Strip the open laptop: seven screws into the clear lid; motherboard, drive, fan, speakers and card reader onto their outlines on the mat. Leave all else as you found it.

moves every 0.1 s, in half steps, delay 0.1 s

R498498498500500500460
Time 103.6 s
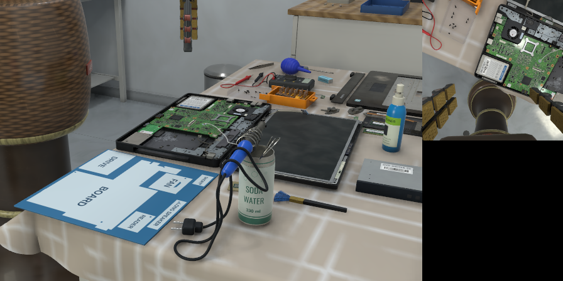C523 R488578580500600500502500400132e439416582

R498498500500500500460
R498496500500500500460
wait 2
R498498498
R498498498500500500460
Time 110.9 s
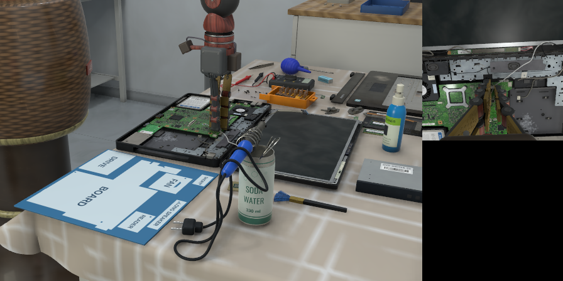C523 R506611529499600500461500408006e462449549

R498484502
R496486502
hold
hold
hold
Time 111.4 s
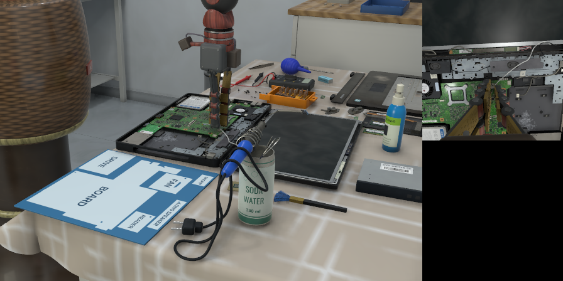C523 R506609530500600500461500408006e461447549

R510496505
R520496507
R524500507
R520504507
R512502505
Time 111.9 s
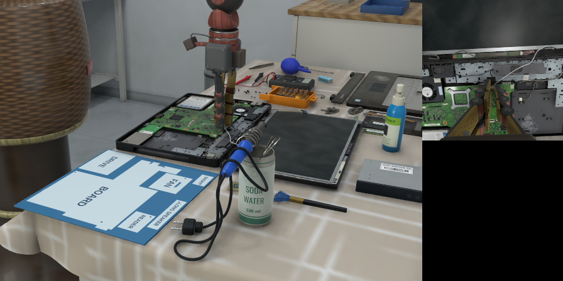C523 R510609530499600500461500408006e463449550

hold
R498496502500500498500
hold
hold
R500496502500500500507
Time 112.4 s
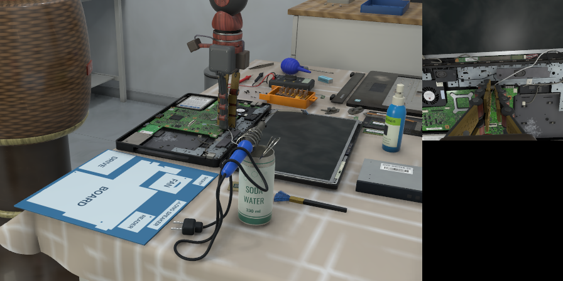C523 R511610531500600500461500408006e463449550

hold
hold
hold
hold
hold
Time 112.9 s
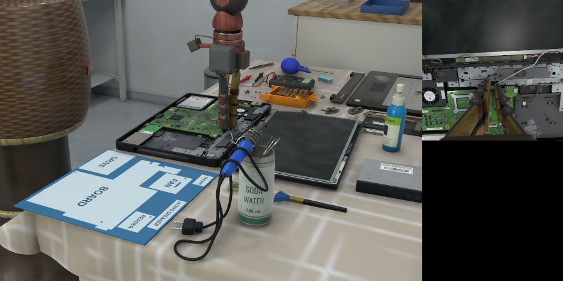C523 R511610531500600500461500408008e463450551

hold
hold
R500460506
R501424516500500500526
R507406548
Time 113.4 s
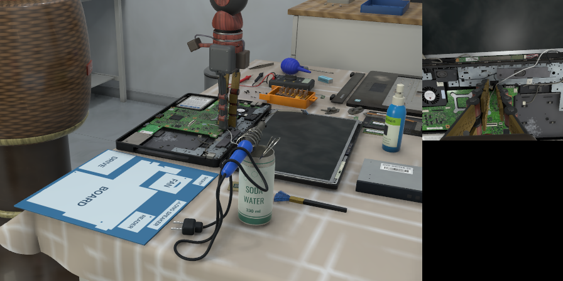C523 R511608531499600501461500408013e462448551

R507420585
R514438611
R519452621
R521464625
R521468625
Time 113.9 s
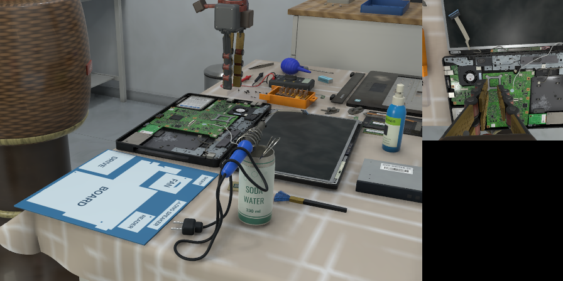C523 R515590552500600500461500408021e457434566

R521472627
R525476628
R531484628502502500500
R533492628
R535496626502502500500
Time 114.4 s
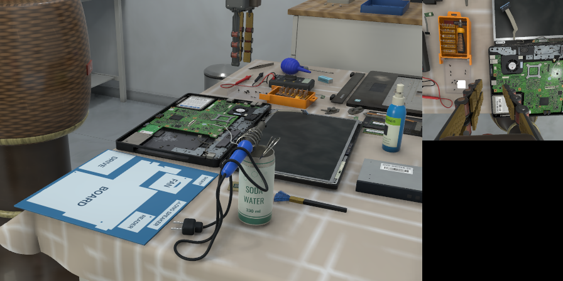C523 R523584587499600500460499408039e459432588

R535498626502502498500
R535498626502504498500
R535498626
R537496624
R535498624502502498500
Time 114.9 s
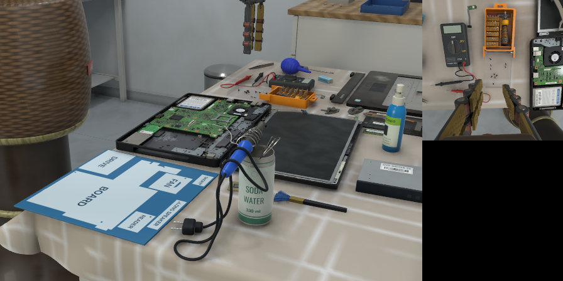C523 R532584616500600499458499409039e462437602

R535498624
R533498622502502498500
R530496610502502500500
R525496592
R519496561502502498500
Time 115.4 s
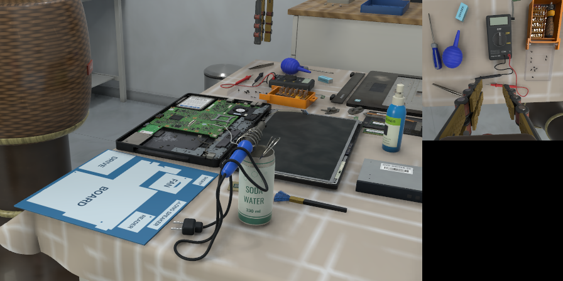C523 R541584647500600499457499410039e466446618

R508498535
R503496512
R500494502
R500496498500500500500
hold
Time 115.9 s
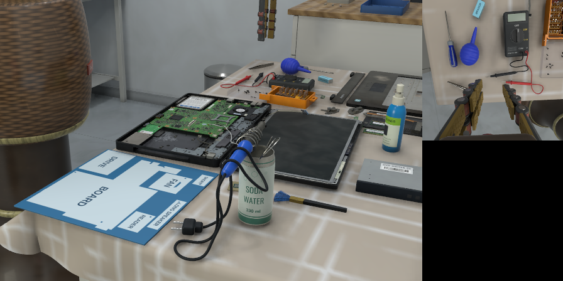C523 R544584656500600500456500410039e467450623

hold
hold
R496496496
hold
R496496494
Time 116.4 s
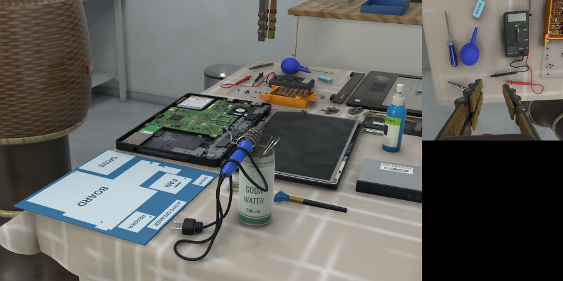C523 R544584656500600499456500410039e467450623

R496496494
R496494494
hold
hold
hold
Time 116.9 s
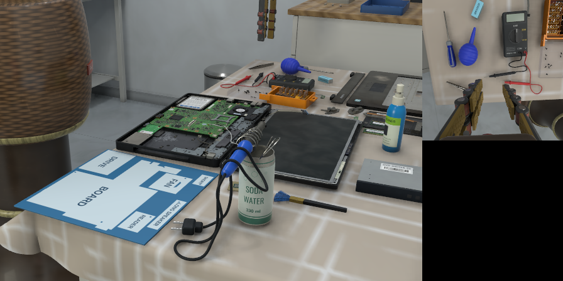C523 R544584655500600500456500410039e467450623

B501502500
B507509500
B515520500
B523530500
B528537500
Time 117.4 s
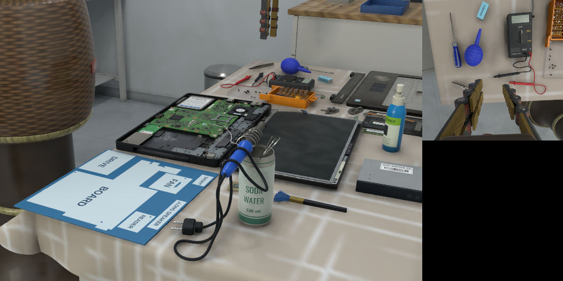C523 R549583662500600500456500410039e472451630

B530540500
B528538500
B523532500
B516522500
B508510500
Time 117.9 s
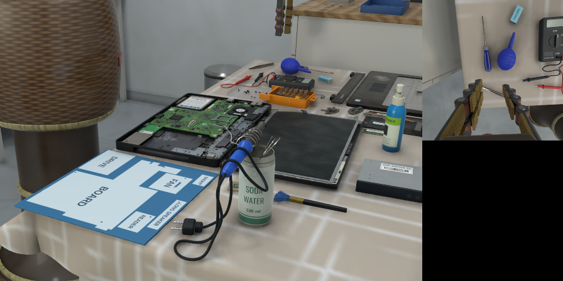C523 R561584680500600499456499410039e484449647

hold
hold
hold
hold
hold
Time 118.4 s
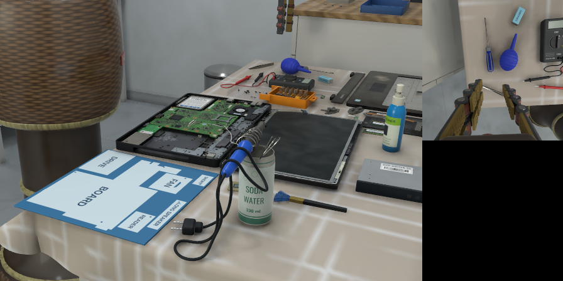C523 R562584680500600500456500410039e485450647

hold
hold
hold
R514534495492496494489
R528570494483492487500
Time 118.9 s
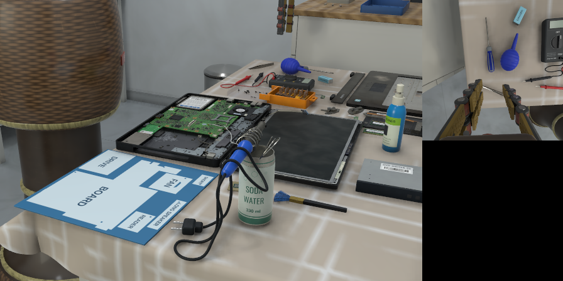C523 R562584680500600499456500410039e485450647

R530586494481492487500
R526564497485494487500
R514534497490496491500
hold
hold
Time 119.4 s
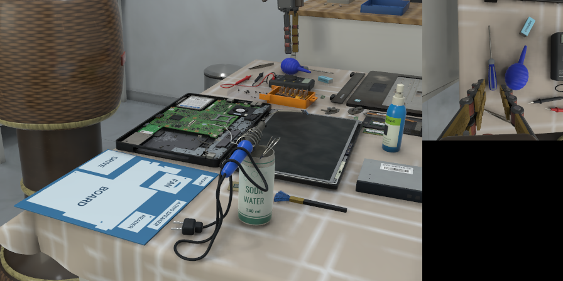C523 R569600679509599486460491409028e489464653

hold
R498498498
hold
hold
hold
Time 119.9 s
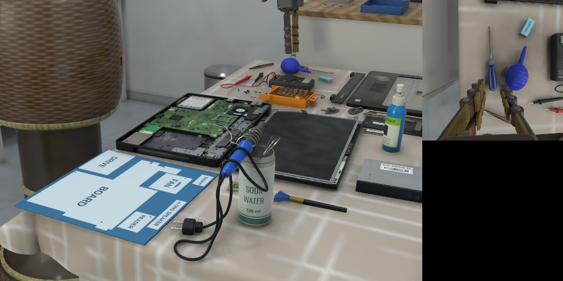C523 R568600679509599486461491409028e489464653

hold
hold
R498496500
R500496500
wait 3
R498520496
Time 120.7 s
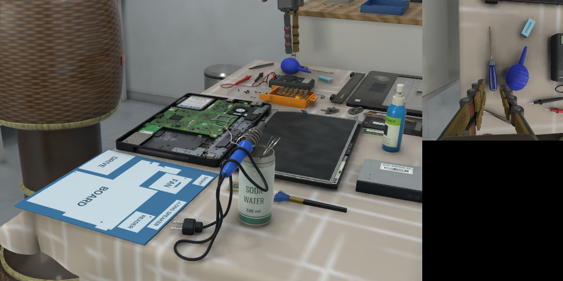C523 R569600679509599486461491409028e489464654

R500542492500498500500
R501550490500498500500
R504536494
R502526494
R498522494
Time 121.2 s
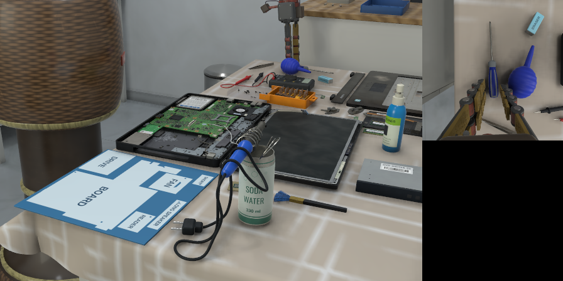C523 R570610678509599486461491408028e491472654

R498512496
hold
hold
hold
R498496498500500500487
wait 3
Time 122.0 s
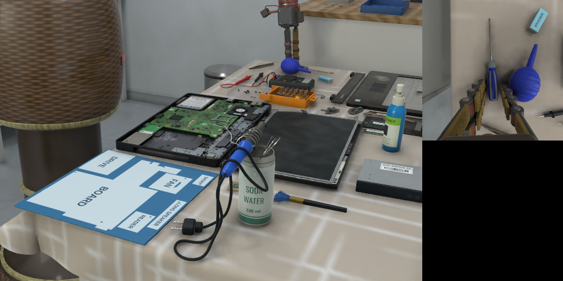C523 R570612677509599486461491408028e492473654

hold
hold
hold
hold
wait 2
R500456500
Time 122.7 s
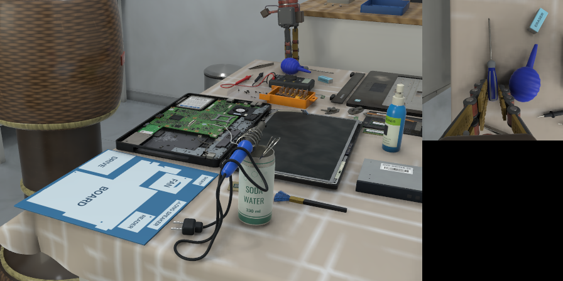C523 R570612677509599486461491408020e492473654

R498414500
R483384479
R459390446
R445404417
R437418402502504502500
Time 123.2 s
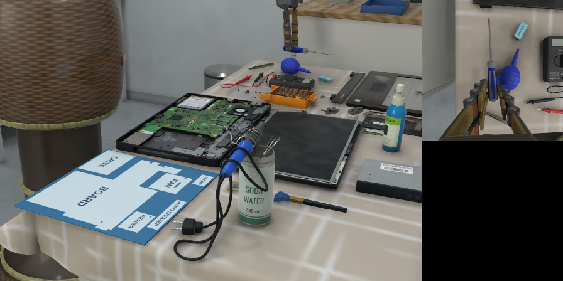C523 R566594673510599487462492408020e486456650

R432442392504514506500
R428460388506522508500
R426476382507528510500
R427480380507532510500
R425482378509534511500
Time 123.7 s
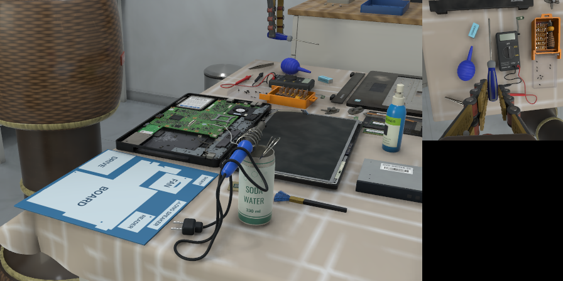C523 R549581647505599491450495413020e476435633

R425484380510534509500
R427484380512536509500
R427484380512536509500
R431484378512536509500
R431486378512536509500
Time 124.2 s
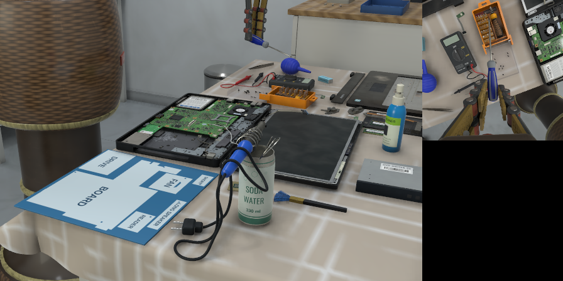C523 R528577614497600502425499434020e467423609

R435486376516538509500
R437488376518540509500
R441490375518544509500
R441492373520544509500
R445492373522544509500
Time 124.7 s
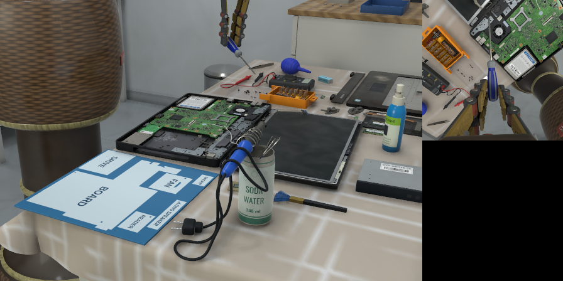C523 R513575587494598518408501460020e460421591

R447490373522546507500
R447492375522546505500
R447492375524546503500
R447492375524546501500
R449492375524546499500
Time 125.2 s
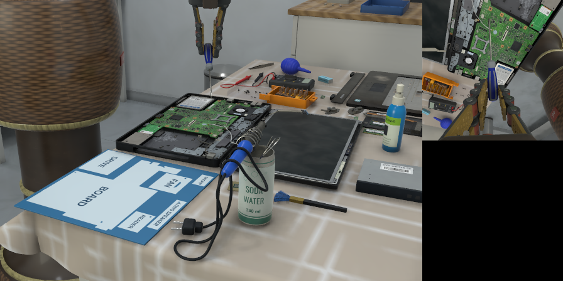C523 R499573555501592540400501500020e452424565

R449492377522546497500
R452498385520542497500
R464518418514530497500
R480538457506516498500
R495532490502506500500
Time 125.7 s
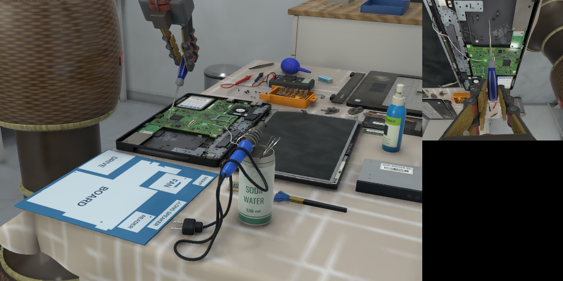C523 R487573525520582553407500536020e440433542

R500510500498502500500
hold
hold
R496498502
hold
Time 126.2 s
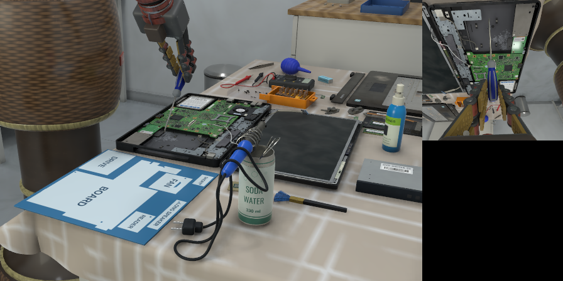C523 R486578523522582553408500539020e439436539

R500498502
R500498506
R500498506
hold
hold
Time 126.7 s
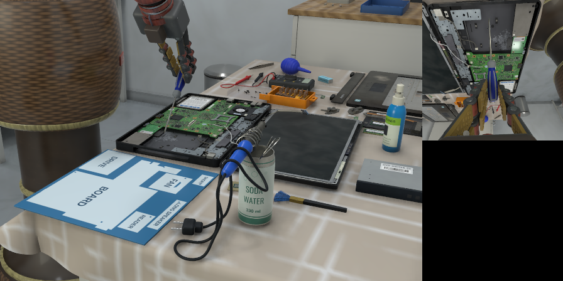C523 R486578524522582553408500538020e440436539

R494520498
R488540493
R487546489
R487530483
R487508481494500502500
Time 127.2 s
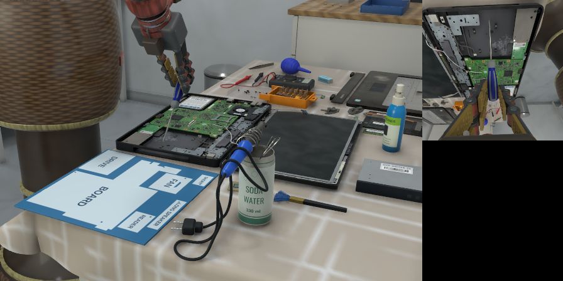C523 R485586522522582553408500538020e440443535

R485490479488500505500
R487476475480500507500
R488470471475500511500
R486468467471500512500
R484470465469498512500
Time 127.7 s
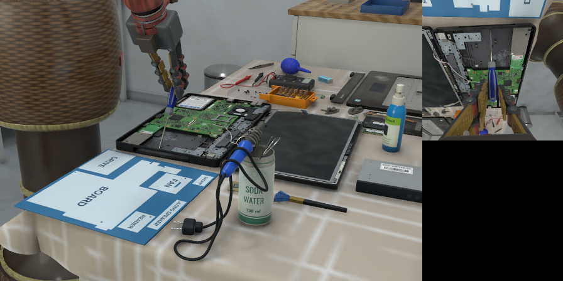C523 R482583516519588544408500539020e439437538

R484472463469498512500
R484474463469500512500
R482478461467500512500
R482482461467500512500
R482486459467500514500
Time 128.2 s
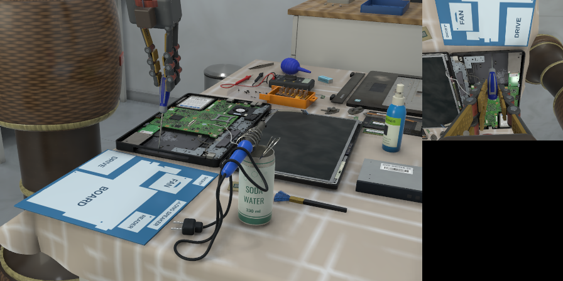C523 R477577506507598517408500538020e437426548

R484490463471500512500
R489494475480500507500
hold
R496498502498500502500
hold
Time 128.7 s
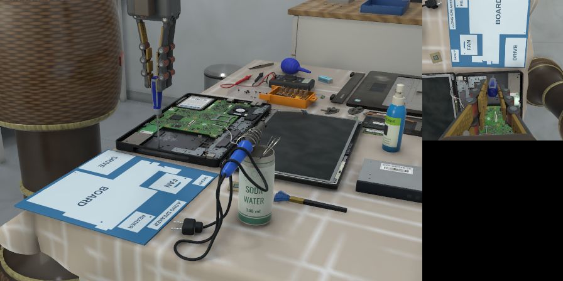C523 R475576499501600500408500539020e438424551

hold
R496472498
R492452492
R484454469
R475482451
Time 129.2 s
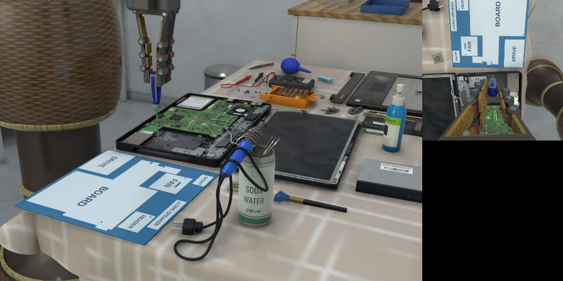C523 R475572498500600500408500539020e436422553

R470498434
R471504436
R476520457
R485538479
R494540496
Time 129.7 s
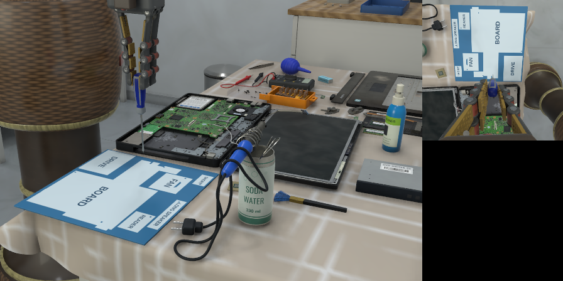C523 R468572484500600501408499539020e433425545

R498530502
R498520504
R496520506
R496532508
R496546508
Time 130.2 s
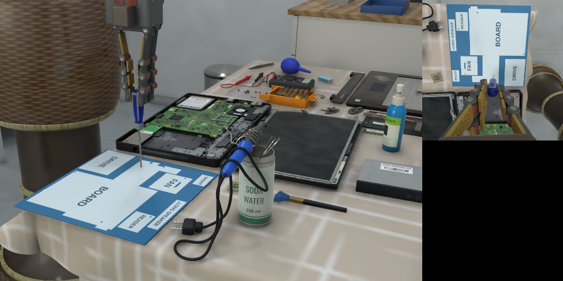C523 R468578483500600500408500539020e435429542

R496554508
R496556508
R495554510
R495550512500500498506
R495532510
